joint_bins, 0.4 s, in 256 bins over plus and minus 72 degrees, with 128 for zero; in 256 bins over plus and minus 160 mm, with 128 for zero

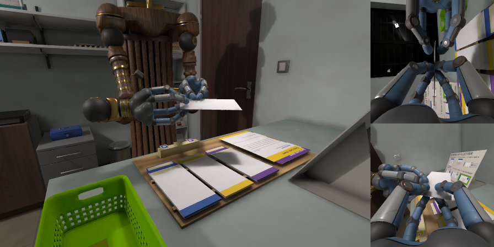R joints -16 25 34 86 80 -102 74, 718 -50 230, 11 99 1, 53 -6 -84, 25, tips 0 -22 179, 23 0 179, 0 22 179, -23 0 179. L joints -58 -5 36 127 -2 -42 52, 698 11 243, 92 -35 -16, -36 -65 -68, 7, tips 0 20 174, 6 3 175, -4 -7 176, -16 4 171. Torso joints 392. Base. Camera 1309 -275 330, -90 35 -26, 37 93 -2

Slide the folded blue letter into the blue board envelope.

128 128 128 128 128 128 128 11 128 133 128 123 128 128 128 123 128 134 128 128 128 128 128 128 128 128 128 1 127 128 128 128 128 128 128 128 128 128 128 128 128 128 128 128
